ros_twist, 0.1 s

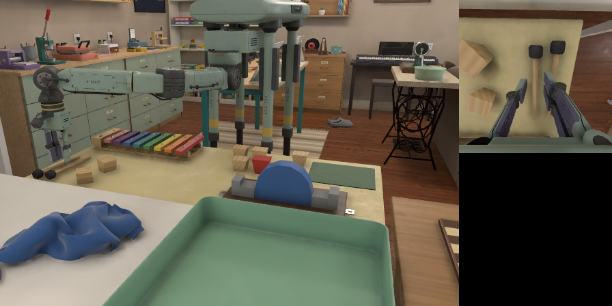R 854 -226 57, -1 0 -100, 22 -98 0, 31. Base. Camera 1543 820 471, -80 -49 -34, -52 86 0

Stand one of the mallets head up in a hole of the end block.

twist: {linear: {x: 0.000, y: 0.000, z: 0.000}, angular: {x: 0.00, y: 0.00, z: 0.00}}
gripper: {position: 0.031}
cmd_vel: {linear: {x: 0.000, y: 0.000}, angular: {z: 0.00}}
